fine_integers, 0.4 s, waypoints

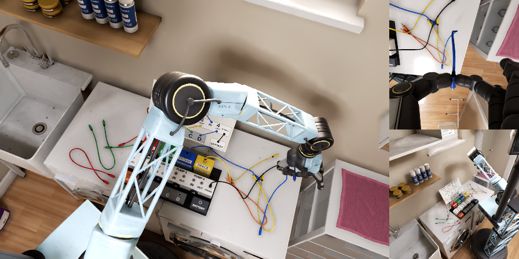R 748 -242 342, -2 -14 -99, 46 -88 11, 3, tips 0 -15 159, 30 95 176, 0 11 161, -30 94 176. Base. Camera 169 -161 1401, 39 28 -88, 64 -76 5
74823,-24210,34191,29255,7190,-834,317,0,-1512,15865,3034,9475,17626,0,1135,16113,-3034,9400,17612,0,0,0

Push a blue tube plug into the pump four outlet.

76602,-21867,41236,29793,4776,-1011,0,0,-1,14839,3034,9571,17616,0,-1329,14458,-3034,9403,17584,-2,0,3
